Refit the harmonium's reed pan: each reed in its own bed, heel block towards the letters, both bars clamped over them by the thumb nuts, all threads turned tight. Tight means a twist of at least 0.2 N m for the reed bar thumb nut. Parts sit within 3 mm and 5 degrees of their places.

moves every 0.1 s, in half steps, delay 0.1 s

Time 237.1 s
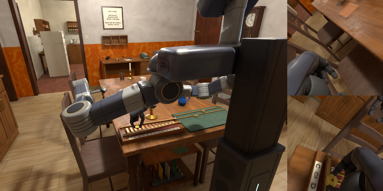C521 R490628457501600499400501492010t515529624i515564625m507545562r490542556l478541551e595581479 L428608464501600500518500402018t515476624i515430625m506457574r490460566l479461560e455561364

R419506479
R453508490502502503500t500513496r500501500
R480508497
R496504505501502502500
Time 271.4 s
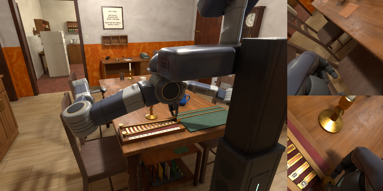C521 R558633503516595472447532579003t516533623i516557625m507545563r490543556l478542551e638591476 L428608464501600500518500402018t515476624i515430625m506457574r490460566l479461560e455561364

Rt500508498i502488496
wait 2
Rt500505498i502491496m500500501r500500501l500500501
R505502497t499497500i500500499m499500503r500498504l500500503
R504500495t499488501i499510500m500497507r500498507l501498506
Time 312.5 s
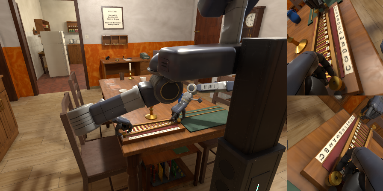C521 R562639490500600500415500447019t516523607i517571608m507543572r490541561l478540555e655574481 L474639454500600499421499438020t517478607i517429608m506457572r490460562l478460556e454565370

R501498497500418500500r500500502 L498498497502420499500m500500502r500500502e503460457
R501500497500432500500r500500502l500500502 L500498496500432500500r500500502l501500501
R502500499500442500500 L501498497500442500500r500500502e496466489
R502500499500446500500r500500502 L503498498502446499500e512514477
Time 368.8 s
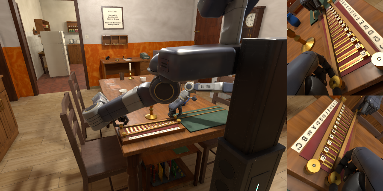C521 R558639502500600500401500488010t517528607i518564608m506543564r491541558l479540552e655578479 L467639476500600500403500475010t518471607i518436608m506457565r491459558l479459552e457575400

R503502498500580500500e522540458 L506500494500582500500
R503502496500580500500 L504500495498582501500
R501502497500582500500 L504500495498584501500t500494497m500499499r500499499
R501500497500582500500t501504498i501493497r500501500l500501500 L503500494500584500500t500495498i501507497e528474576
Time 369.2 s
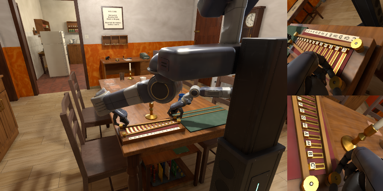C521 R558639502500600500409500541011t516528607i518564608m506544563r490541556l479541551e658585472 L467639476500600500405500530011t518472607i518436608m506456563r490459557l478459551e460570414

R502500499502556499500t501502499i501497499 L503500494500556500500t500498499i501503499
R499500498501518497500t500499500i500501500r500499500l500499500 L502500495499518503500t500501500i500499500m500501501r500501500
R499502498501472497500t500498500i500502500r500499500l500499500 L500500496499474503500t500502500i500498500
R499502498501434497500t500497500i499503500 L501502497498434501500t499503501i499496500
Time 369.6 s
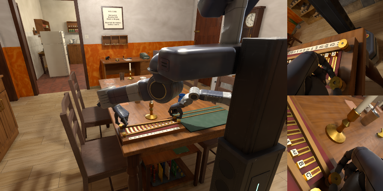C521 R558639502499600500420499560013t516527607i518565608m506544563r490541557l478541551e656592467 L468639476500600500415500552013t517473607i518435608m506456563r490459557l478459551e463567422

R500502500499418498500t500496501i499504500 L499502498500416500500t499504500i499496500e474522432
R501500502499418498500t500495501i499505500m500499504r500500503l501499503e498436554 L497500499501416502500t499505500i499495499m500500504r500501502l500500502
R501500502502420499500t500496500m500498507 L498500497500418500500t500504498m500500506r500501506l500501503
R500500500500418500500t500500499m500498507r500499507 L499498498500418500500t500500499m500501507r500501505l501502506
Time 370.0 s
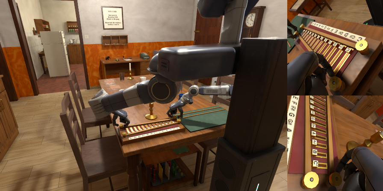C521 R558639502500600501400500503020t516522608i517570608m506543566r490541559l479540553e657579477 L467639476500600500400500492020t516478607i517430608m506456567r490460559l478459553e458573406

R499498498498414501500m500500506l500499505 L497498499500414500500m500500506e494526412
R501498497498410501500m500501505r500500504 L497498499501412502500m500500505r500500502l500500503
R501498497500406500500r500500502 L498500497501408502500r500500502l500500502
R500498496500402500500r500500502e408476540 L501498497502402499500r500500502l500500502e511518414
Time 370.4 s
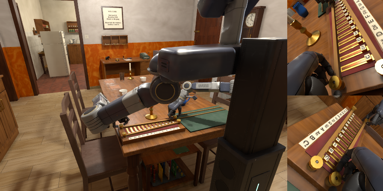C521 R558639501500600500421500439019t516523607i517571608m506543573r490540564l478539558e643577485 L466639476499600499428499431019t517477606i517429607m506456573r490460563l479460557e458579385

R500498496500406500500l501500501 L501498497502406499500r500500502
R501498497500414500500 L501498497500414500500r500500502e526532449
R503500498500426500500t501505500i501494500 L501498497500426500500t501495500i501505500
R502500499500458500500 L502496499502456499500
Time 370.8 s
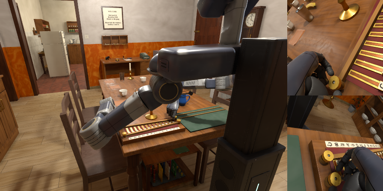C521 R558639501500600499475499403018t516524607i517570608m506543574r490540566l479539559e624572490 L466639476500600499485499401018t517476606i517430607m506456574r490460565l479460559e463584373

L502498499
Rt500498500i501494500 Lt500501500i500505500
Ri501494499 Lt499503500i500505500
Rt500498499i500499499 Li500505500
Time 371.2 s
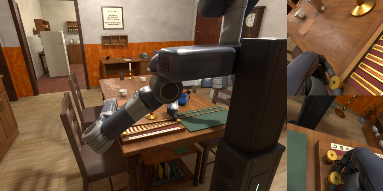C521 R557639501500600499480499402013t517525607i518563609m506543574r490540566l479539559e622571491 L466639476500600500491500400013t517474607i518436608m506456574r490460566l479460559e463585372

Rt500503499i500498498r500501499l500501500 Lt500499499i500501499r500499500
Rt500506498i500496497m500500497r500500497l500501498 Lt501495499i501503498m500500498r500499498l500500498
Rt500507498i501493497 Lt501492498i501505497m500500497r500500497
Rm500500497r500500497l501500497 Lm500500497r500500497l501500497
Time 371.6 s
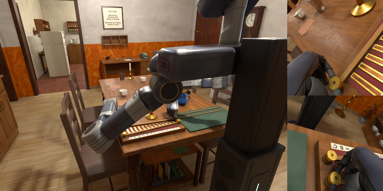C521 R557639501500600500480500402011t517527606i518563607m506544572r490540564l479539557e622571491 L466639476500600500491500400011t517473606i518436607m506456572r490460564l479460558e463585372

R503498498500506500500t501506498i502492497m500500497r500500497l501500498 L503498498500508500500t500493498i501507497m500500497r500500497
R502498499500536500500m500500497r500500497l501501498e537504496 L503498498498538501500m500500497r500500497l501499498
R503500501501568502500m500500497r500500497l500500498 L504500500500568500500i501508497m500500497r500500497l500500498
R504500500501584502500m500500497r500500497l500500498e589524478 L504500500501584502500m500500497r500500497l500500498
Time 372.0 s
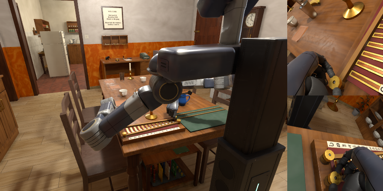C521 R557639501500600500455500411010t517528607i519563608m506544568r490540560l479540555e631573489 L466639476500600499464499407010t517472606i518436607m506456568r490460561l479460555e461582376

R504500500500596500500 L504500500501596502500m500500497l500500498
R504500500500602500500m500500497r500501498l500501498e590524461 L504500500500602500500m500500497r500499497l500499498
R503500498500598500500 L506500499499598498500
R503500498500594500500 L505500497500592500500m500499497l500499498
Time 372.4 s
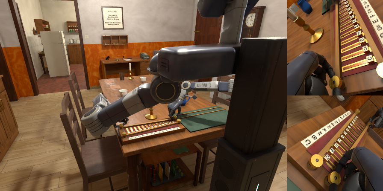C521 R558639502501600500406501465010t517528607i519563608m506544565r490541558l479540552e650578482 L467639476499600500410499456010t517471607i518436608m506456565r491459557l479459552e458577394

R503500496501588502500m500501498r499501499l500501499e548522462 L505500497500588500500
R504502495501582502500e532534459 L505500497500582500500r499499499l500499499
R503502496500580500500 L504500495500580500500
R502502495500580500500r500501499l500501499e496556456 L504500495500582500500e523472583
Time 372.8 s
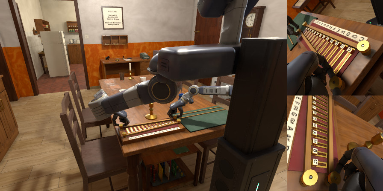C521 R558639502500600500404500529011t517528607i519564608m506545563r490541557l478541552e658584473 L467639476500600501402500519011t517472607i518436608m506455563r490458556l478458551e460571413

R502500495500582500500 L504500495498584501500r500498499
R501500497500566500500 L504500495499564503500
R501500497503532501500 L503500496501530502500
R498498497 L502500495500508500500
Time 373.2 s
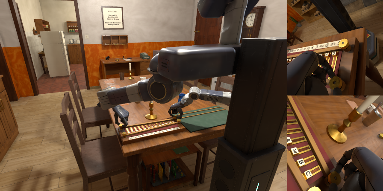C521 R559639502499600500427499568011t517528607i519564608m506545563r490542556l478542551e655595464 L467639476500600501420500560011t518472607i518436608m506455563r490457556l478458551e464568424

hold
R498500497500500500500
R502498499 L501498497500500500500
hold
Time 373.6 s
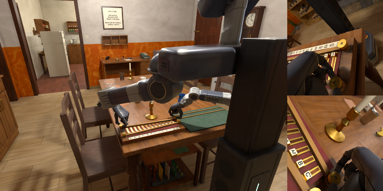C521 R559639502499600500427499568011t517528607i519564608m506545563r490542556l478542551e655595464 L467639476501600500420500561011t517472607i518437608m506455563r490457556l478458551e464568425

hold
hold
R498500497t501503498i500495498 L501500497501498502500t500496498i501505498
R498500497500492500500t500501500i500499500 L502500495501490502500t500499500i500501500
R495500496499460498500t500499500i500501500 L500500496501460502500t500501500i500499500
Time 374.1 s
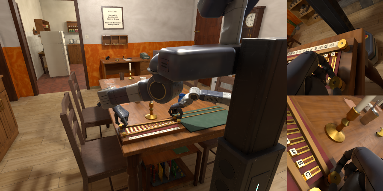C521 R559639502500600500426499568011t517528607i518564608m506545563r490542556l478542551e655595465 L467639476500600500420500559011t517472607i518436608m506455563r490457556l478458551e464568424

R495502496499428498500t499497500i500503500 L501502497500428500500t500503500i500497500
R498500497500416500500t499495501i500504500 L499502498500416500500t500504501i499496500e476524429
R500498500500418500500t499494501i499506500m500500502r500499501l500499501 L499500498500416500500t500505500i499494500m500500502r500501501l500501501
R500498500500420500500t500496499i499505499m500499506r500497503l501498504 L500498500500418500500t500504499m500501506r500501502l500500503
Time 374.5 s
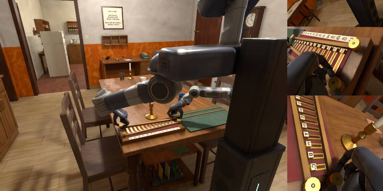C521 R558639501501600500402501521017t517524608i518567609m506545563r490542556l478542551e657580476 L467639476499600500401499511016t517475608i517433608m506455563r490457556l478458551e459573409

R500498500499416503500t500500499i499503499r500499506l500499503 L500498500502416499500t500501498r500502506l500501504e490526416
R499498498499412503500m500500506r500499505l501498505 L499498498502414499500t500499499m500500506r500501504l501503504
R498498497500410500500m500500506l500500503 L498498497500410500500m500500506r500502507l501502505
R500498496500404500500r500500502l500500503 L498498497500404500500r500501505l500500503e512526411
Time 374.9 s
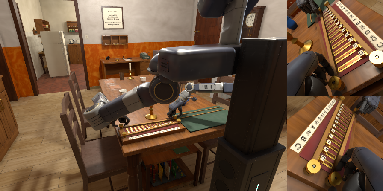C521 R558639501500600500410500457020t517523607i517571608m506544570r490540562l478540556e646577484 L467639476500600499415499448020t517477606i517429608m506456570r490459561l478460555e459580389

R501498497498400501500m500500503r500500502l500500502 L499498498501402502500l500500503
R501500497500406500500r500500502 L501498497502406499500m500500501r500500502
R501500497500414500500m500500501r500500502e408472524 L501498497502414499500m500500501e533538452
R503498496500430500500t501505499i500495500r500500502l501499502 L502498499500430500500t501495500i501506500
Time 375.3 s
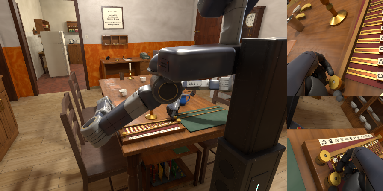C521 R557639501500600500461500408019t517523607i517571608m506544574r490540564l478540558e626572490 L466639475500600499471500404019t517477606i517429608m506456574r490460566l478461559e464586373

R502498499500464500500 L502498499500462500500
Rt501504500i500495500
Rt500498500i501495500 Lt500498500i501506500
Ri501495500 Lt499503500
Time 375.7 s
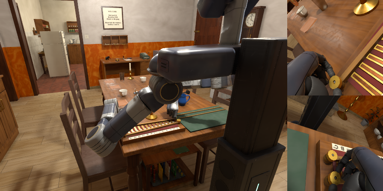C521 R557639501500600499484499401013t517527606i517567608m506544574r490540566l479539560e621571491 L466639476500600500495500400013t518473607i518434608m506456574r490460566l478461559e466588372

Ri501495500 Lt499501499i500502498
Rt500501499i500499499 Lt500498498i500504497m500500498r500500498l501500499
Rt500504499i500497498m500500498r500501498l500500498 Lt501494498i501506496m500500497r500500497l501500497
Rt501507498i501495497m500500497r500500497l500500497
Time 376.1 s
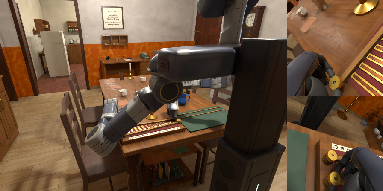C521 R557639501500600499484499401013t517526606i518563608m506544574r490540566l479539559e621571491 L466639476500600500495500400011t517473606i518436608m506456573r490460564l479461558e466588372

Ri501494497m500500497l501500497 Lt500494499i501508497m500500497r500500497
R503498498500512500500t500506498i501492497m500500497r500500497l501500497 L503498498500514500500m500500497r500500497l501499498
R503500498500546500500t500506498m500500497r500500497 L503498498500548500500m500500497l501499498
R502500499500576500500m500500497l500500498e576522485 L504498500500576500500t500495498m500500497r500500497l500500498
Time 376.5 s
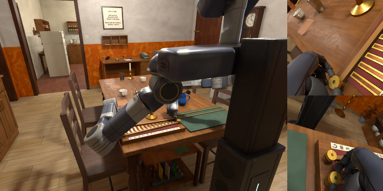C521 R557639501500600500475500403011t517528606i518563608m506544570r490540562l479539556e622571491 L466639475500600499485499401010t517471606i518436608m506456569r490460561l479460555e465587372

R502500499501590502500m500500497r500500497l500500498 L504498500500590500500m500500497l500500498
R503500498501598502500e596526467 L504498500500598500500m500500497r500499497l500500498
R503500498500600500500m500500497r500501497l500501498 L506498499502600499500
R503502498500596500500e575516463 L506498499502596499500m500500497l500499498
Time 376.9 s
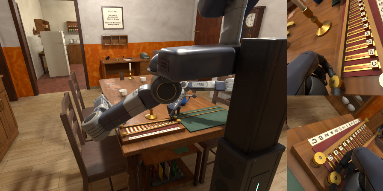C521 R558639502500600500413501450010t517528607i518564608m506544567r490540559l479539554e647577483 L466639476500600499419499442010t517471606i518436608m506456565r491459558l479460553e459580389

R503502498501594502500m500500497l500501498 L505498497502592499500m500499498r499499499
R503502496500588500500r499501498e544526460 L505498497500588500500
R503502496500582500500e525540459 L505500497501582502500
R502502495500580500500m500501499r500501499l500501499 L504500495501582502500m500499499r500499499l500499499
